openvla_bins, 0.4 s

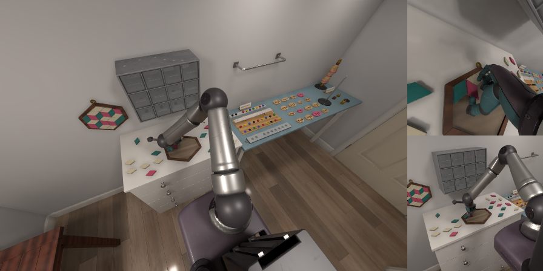R -202 69 932, 0 63 78, 11 -77 62, 28, tips 16 17 106, 17 77 107, 6 44 74, -9 39 64, -22 40 58. Base. Camera 796, 0 -63 -78

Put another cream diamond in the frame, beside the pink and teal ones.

91 146 98 128 132 133 75 128 128 128 128 128 128 128 128 128 128 129 128 129 127 130 128 128 128
